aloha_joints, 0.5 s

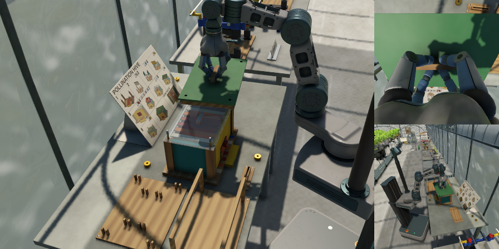R joints 7 -35 10 75 -2 95 -45, 549 150 310, 0 0 -100, 27 96 0, 23, tips 0 -21 156, 21 0 157, 0 21 157, -21 0 157. Torso joints 585. Base. Camera -288 1087 1061, 58 -53 -62, -71 -70 -7
[0.127, -0.606, 0.183, 1.304, -0.042, 1.652, -0.780, 0.14, 0.000, -0.021, 0.156, 0.021, 0.000, 0.157, 0.000, 0.021, 0.157, -0.021, 0.000, 0.157, 0.585, 0.000, 0.000, 0.000]

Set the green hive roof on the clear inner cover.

[-0.030, -0.667, 0.289, 1.272, 0.021, 1.581, -0.551, 0.05, 0.000, 0.006, 0.140, -0.019, -0.002, 0.128, 0.000, -0.018, 0.127, 0.019, -0.002, 0.126, 0.585, 0.000, 0.000, 0.000]
